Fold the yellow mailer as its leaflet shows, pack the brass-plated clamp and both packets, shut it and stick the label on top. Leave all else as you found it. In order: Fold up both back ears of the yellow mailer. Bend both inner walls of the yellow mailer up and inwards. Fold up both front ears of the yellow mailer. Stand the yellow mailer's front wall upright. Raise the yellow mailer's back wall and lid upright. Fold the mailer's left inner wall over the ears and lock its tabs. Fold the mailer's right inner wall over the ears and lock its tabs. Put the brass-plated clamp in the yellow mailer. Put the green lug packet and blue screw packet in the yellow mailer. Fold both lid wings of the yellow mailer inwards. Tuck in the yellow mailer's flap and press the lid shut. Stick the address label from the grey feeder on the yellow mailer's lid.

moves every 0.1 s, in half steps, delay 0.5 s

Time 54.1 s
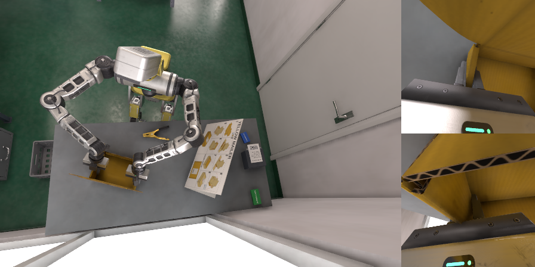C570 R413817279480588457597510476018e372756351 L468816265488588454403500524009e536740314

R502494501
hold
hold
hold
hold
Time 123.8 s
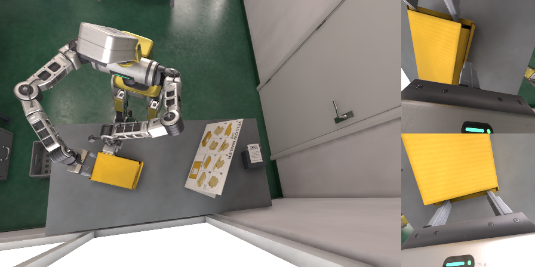C570 R413801286535593492476501403084e358735351 L440789305497599486521514597000e509711320

L501558503e497522494
L501560503
L500546500
L501528498
L500514496
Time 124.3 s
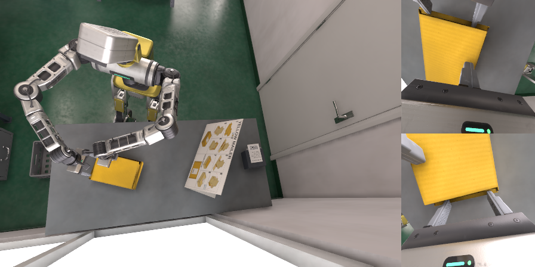C570 R413801286535593492476501403084e358735351 L437792295500600500522500598000e503719317

hold
hold
R495506502500498504500 L502488492
R489482503500498504460 L506468489500500500528
R477460506498498504460 L520456483
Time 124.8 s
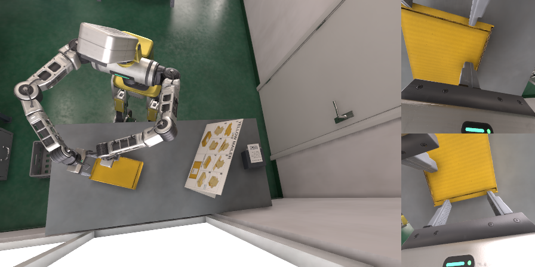C570 R413801286535593492476500403084e358735351 L438801296500600500522500598000e503722316

R460446508497498501460 L536458483
R448464509499498502460 L547472479
R447488506500498500467 L545488478e536490505
R467500503500500500500 L527498487
L509500496
hold
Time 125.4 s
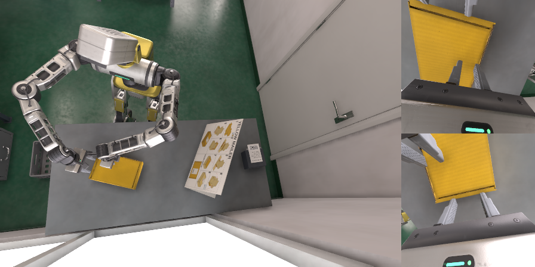C570 R411797287534594493478500403044e357733352 L440796294500600500522500598028e505720316

R500500500
L500500500
hold
hold
B500500502
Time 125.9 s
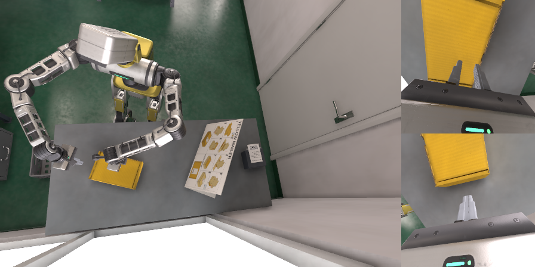C570 R401792288534594492478500402000e351731357 L448792290500600500522500598028e512718317

B500500509
B500500520
R503502499 B500500531
L503502499 B500500541
R503500499 L503502499500498500500 B500500550
B500500558
L502500501 B500500565
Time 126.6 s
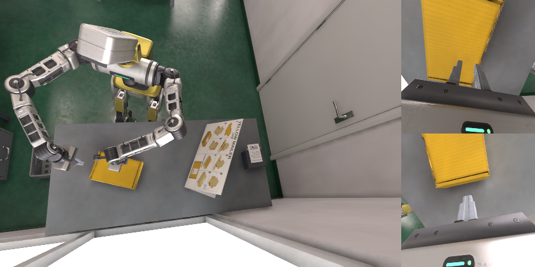C570 R403792287534594493480500402000e352731356 L450792290500600500520500598028e513718318

B500500571
B500500576
R502500501 B500500579
B500500581
B500500582
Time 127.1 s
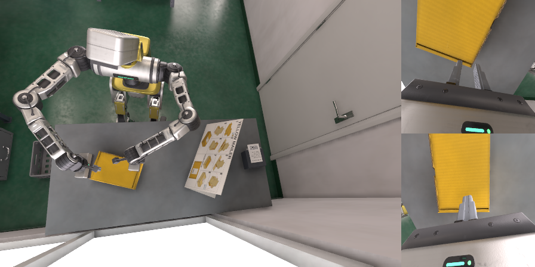C570 R427792280534594499498500400000e362731340 L472792291500600500502500600028e528718329

B500500580
B500500578
B500500574
B500500569
B500500562
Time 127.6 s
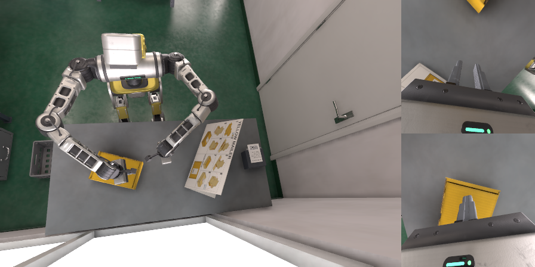C570 R466792278533594509526500404000e387731317 L507792301500600500473500596028e549718353

B500500554
R498500499 B500500545
L498500499 B500500536
B500500526
R498500499 B500500515
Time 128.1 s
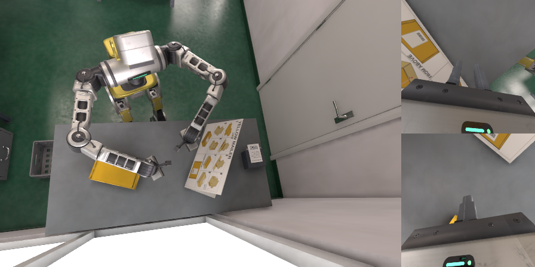C570 R503792287529594518552500414000e417731302 L535792320500600500448500585028e562718382

R497500496 L498500499
hold
hold
hold
L517496520490500497500
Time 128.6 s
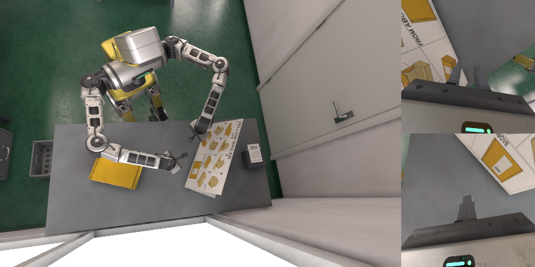C570 R520792295526594522563500423000e435731297 L548792332500600500436500577028e566718399

L534490543479502493500
L553484568468502492500
L563484582460502490500e546496655
L568486590456500489500e535512676
L569488588456500489500
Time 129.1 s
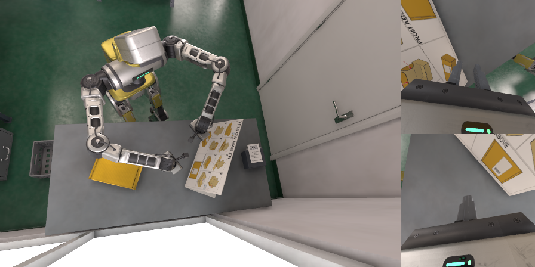C570 R520792294527594522563500423000e435731297 L549792334501600498436502577028e567718402

L577494583455500486500
L588500573452500484500
L601506548451498481500
L612512522455498479500
L619516492461498475500
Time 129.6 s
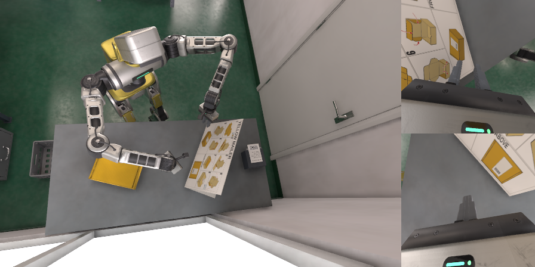C570 R520792294527594522563500423000e435731297 L563788352509594466438532572028e576717433

L616518468464498474500
L602518451470498475500
L590518443475498478500
L580516438480500478500
L571516438482500479500
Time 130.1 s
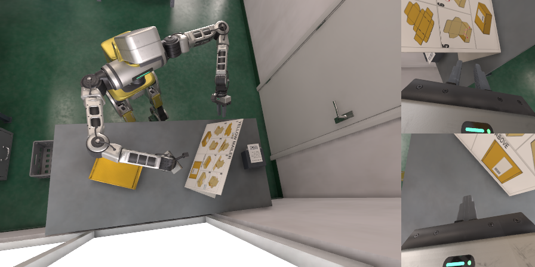C570 R520792294527594522563500423000e435731297 L589789365522568431447568550028e572736472

L568516438482498477500
L567516436483498476500
L565518432483498473500
L561518435483496473500
L556520444485494477500
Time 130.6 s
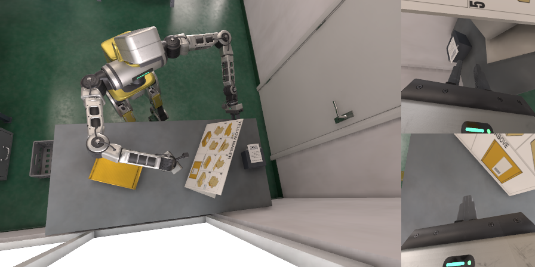C570 R520792294527594522563500423000e435731297 L614794351534544417464588532028e576741463

L545518456488494480500
L525514477
hold
hold
hold
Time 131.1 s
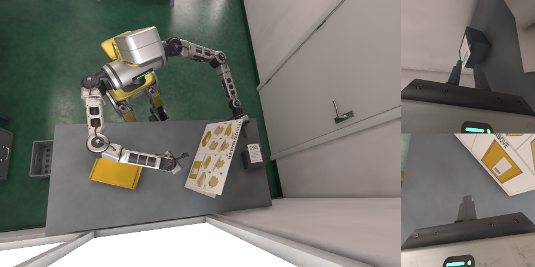C570 R520792294527594522563500423000e435731297 L630798335543522412487597518028e575766447

hold
hold
L499500497
hold
hold
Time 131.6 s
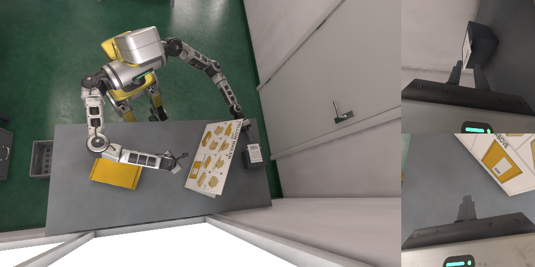C570 R520792294527594522563500423000e435731297 L635801331546516412493599514028e570778437

hold
L506502489
L512502477
L518502466
L520500465500500500472
L514500473
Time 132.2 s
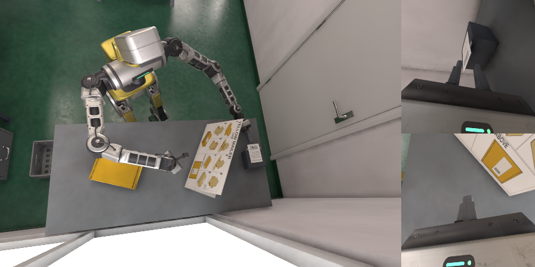C570 R520792294527594522563500423000e435731297 L635801330546516412492599514028e570778437

L507500486
L504504493
L503500495
L500492500
L499478502
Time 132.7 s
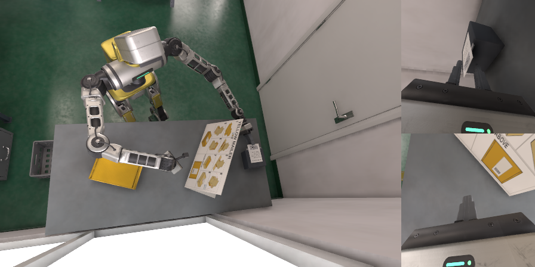C570 R520792294527594522563500423000e435731297 L638801324545516412492599514016e569778428

L497458510
L492444516
L486442527
L484448530
L489470521
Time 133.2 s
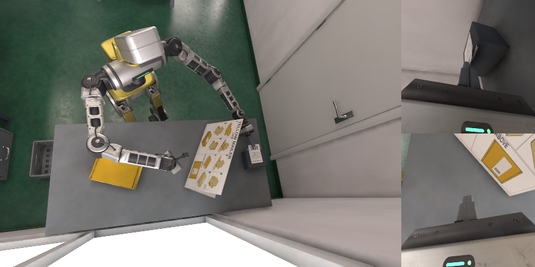C570 R520792294527594522563500423000e435731297 L639799322545515412493599513000e570776425

L496490507
hold
hold
R500476500 L497474514495500504500
R501452498 L496446529491500509500
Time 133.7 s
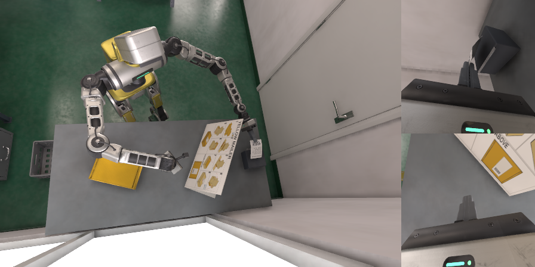C570 R520792294527594522563500423000e435731297 L637786327546516412492599514000e576765437

R499428497 L493418544485498512500
R501420498 L486402549481498515500
R502426496 L471392548480498512500
R501442498 L458392541483498507500
R500466500 L441398530486498502500
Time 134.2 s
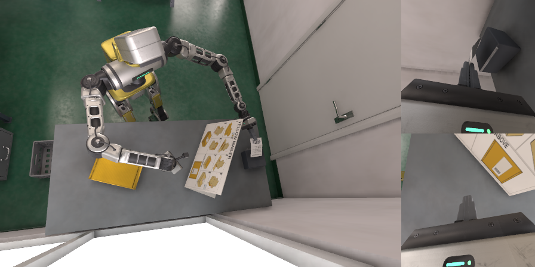C570 R520789294527594522563500423000e435729297 L636781330545515412490599511000e577760442

L426404520488498496500
L410422509493496492500
L396438500495494488500
L387462493498492487500
L381482486502492488500
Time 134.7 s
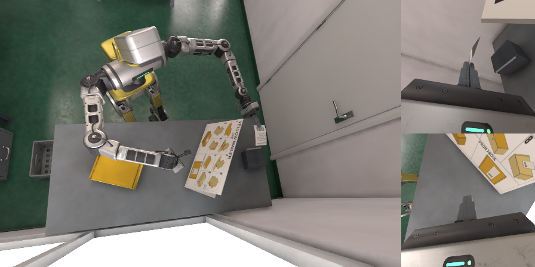C570 R520772294527594522563500423000e435723299 L630758341546506411481598497000e577749456

L379506478506490489500e516500456
L382526475507490490500e518510435
L387542475511490492500e516520416
L392558473513490498500e512530398
L397566473513490500500
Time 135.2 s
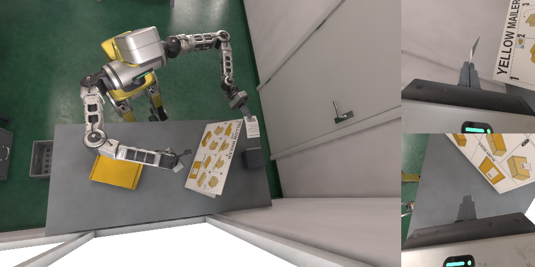C570 R520771294527594522563500423000e435722299 L605739344551497414488599490000e576744463

L403574474514488503500
L411582476515488506500
L419582478514488507500
L435572482512490508500
L450556488510492507500e471532438
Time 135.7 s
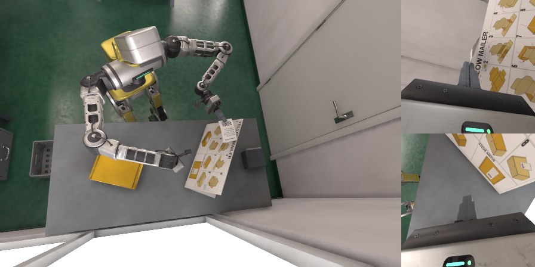C570 R520771294527594522563500423000e435722299 L574747338558500418496600497000e580748444

R500500500 L474530493e484512467
L490510497
hold
hold
hold
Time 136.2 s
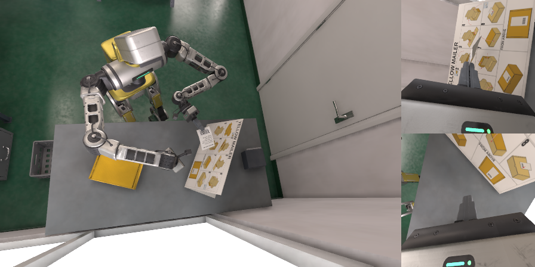C570 R520771294527594522563500423000e435722299 L550768331565514426490599510000e572763413

hold
L502498501
hold
L502500501
hold
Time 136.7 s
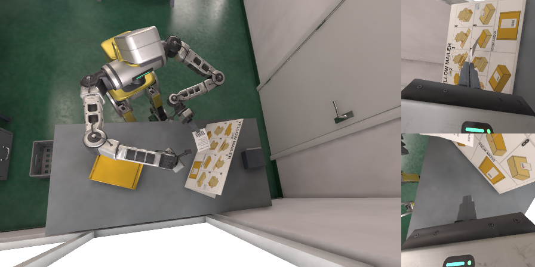C570 R520771294527594522563500423000e435722299 L548771331566515427489599511000e571763411

hold
hold
B500500497
B500500488
B500500474
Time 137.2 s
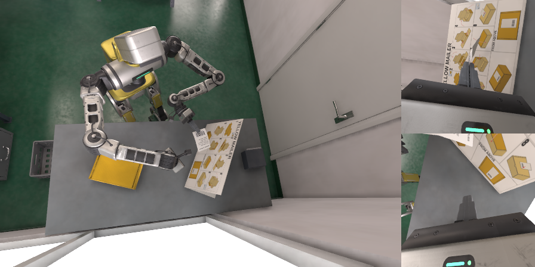C570 R520771294527594522563500423000e435722299 L548771331566515427489599511000e571763412

R496500498 B500500460
L496498498 B500500449
B500500440
B500500432
R498500499 B500500426
L498500499 B500500423
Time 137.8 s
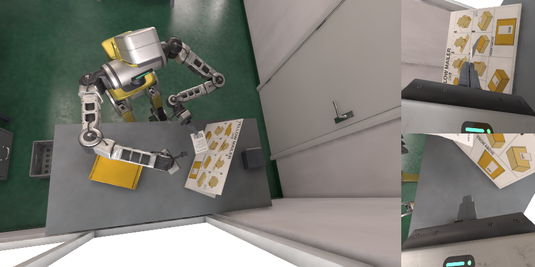C570 R514771290528594520559500420000e431722300 L544771326562516423490599512000e571763407

B500500424
B500500427
B500500432
B500500439
L502500501 B500500448
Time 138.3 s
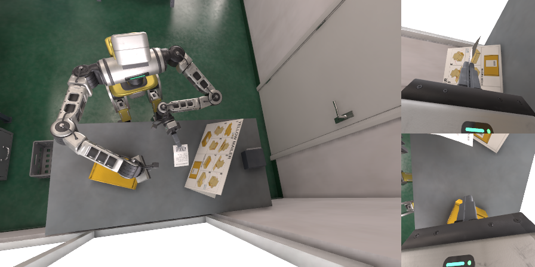C570 R482771279532594513538500408000e406722308 L520771307542516411493599514000e567763381

R503500499 B500500460
B500500473
B500500487
R504500502 L504500500
hold
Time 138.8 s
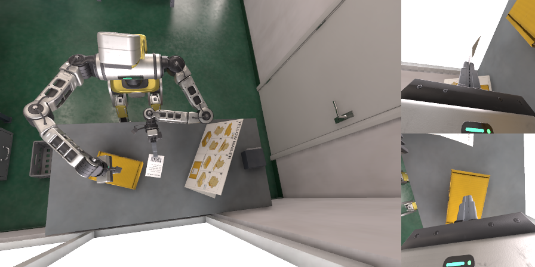C570 R445771277534594504512500401000e376722327 L489771294517515403497599515000e552763349

hold
hold
R497526492500516500500 L479512498502500496500
R498552483500532500500 L455526495505498494500
R495564479500540500500 L429540493508498493500
